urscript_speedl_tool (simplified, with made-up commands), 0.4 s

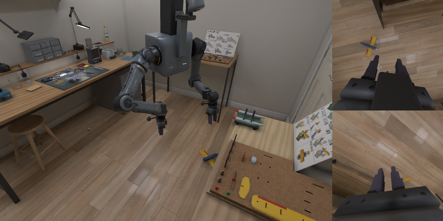R -31 932 1118, 0 100 0, -25 0 97, 22. L 376 868 1184, 11 99 -13, -78 0 -63, 48. Base. Camera 1534, 1 55 84, 100 -1 0

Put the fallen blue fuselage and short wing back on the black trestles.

right: speedl(in_tool([0.001, 0.000, 0.015, 0.00, 0.00, 0.00]), a=5)
right: rq_move(196)
left: speedl(in_tool([-0.002, 0.000, 0.016, 0.00, 0.00, 0.00]), a=5)
left: rq_move(124)
set_base([0.000, 0.000, 0.000])
